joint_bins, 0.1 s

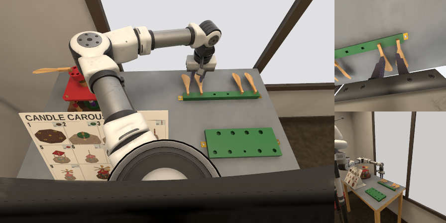R joints -33 94 98 103 89 82 110, 718 -150 104, 1 2 -100, 0 100 2, 30. Torso joints 663. Base. Head -2 60. Camera 237 -2 658, 50 -2 -87, -3 -100 0

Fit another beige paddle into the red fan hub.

131 127 130 128 130 127 126 69 128 128 128 128 128 128
